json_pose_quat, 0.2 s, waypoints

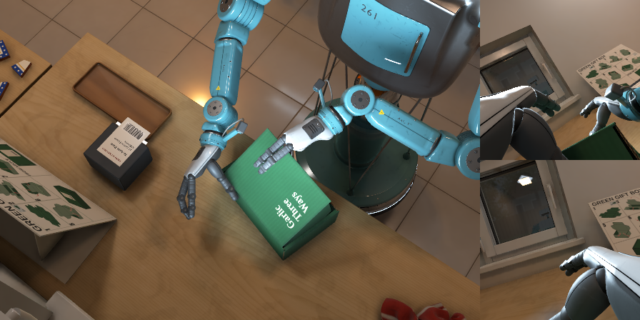R 660 -101 86, 48 77 -41, 87 -41 27, 96, tips 17 -10 123, 21 106 124, 4 106 126. L 510 -35 166, 53 -33 -78, -80 10 -58, 96, tips 14 11 122, 21 -104 125, 4 -105 125. Base. Camera 992 265 1382, -32 -27 -91, -60 80 -2
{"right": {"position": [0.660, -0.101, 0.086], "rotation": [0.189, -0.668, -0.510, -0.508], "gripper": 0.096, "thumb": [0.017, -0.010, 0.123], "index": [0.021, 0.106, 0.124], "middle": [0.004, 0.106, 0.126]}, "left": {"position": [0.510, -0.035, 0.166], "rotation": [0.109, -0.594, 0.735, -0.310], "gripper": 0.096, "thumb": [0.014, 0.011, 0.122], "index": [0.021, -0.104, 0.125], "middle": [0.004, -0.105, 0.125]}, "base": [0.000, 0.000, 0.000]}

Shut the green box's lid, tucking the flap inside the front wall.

{"right": {"position": [0.658, -0.100, 0.085], "rotation": [0.190, -0.667, -0.510, -0.508], "thumb": [0.017, -0.013, 0.121]}, "left": {"position": [0.515, -0.035, 0.164], "rotation": [0.117, -0.592, 0.732, -0.316], "gripper": 0.085, "thumb": [0.015, 0.006, 0.124], "index": [0.021, -0.104, 0.124]}}
